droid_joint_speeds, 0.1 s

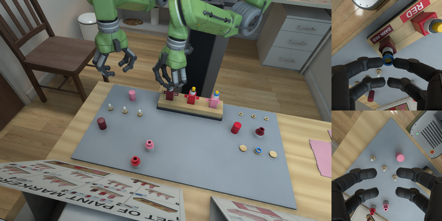R joints 11 -28 67 73 120 147 -26, 427 -268 913, 0 0 -100, -71 70 0, 29, tips 19 -22 130, 18 23 131, -18 22 130, -18 -22 130. L joints -44 -2 25 89 133 129 50, 397 -97 863, 13 -10 -99, 60 80 0, 13, tips 18 16 131, 18 -13 130, -18 -9 129, -18 9 129. Torso joints 751. Base. Camera 913 -11 1326, -65 -11 -76, -21 98 4

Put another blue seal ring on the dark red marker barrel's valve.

[0.00, 0.00, 0.00, 0.00, 0.00, 0.00, 0.00, 0.77, 0.000, 0.000, 0.000, 0.000, 0.000, 0.000, 0.000, 0.000, 0.000, 0.000, 0.000, 0.000, 0.00, 0.00, 0.00, 0.00, 0.00, 0.00, 0.00, 1.00, 0.000, 0.000, 0.000, 0.000, 0.000, 0.000, 0.000, 0.000, 0.000, 0.000, 0.000, 0.000, 0.000, 0.000, 0.000, 0.00]
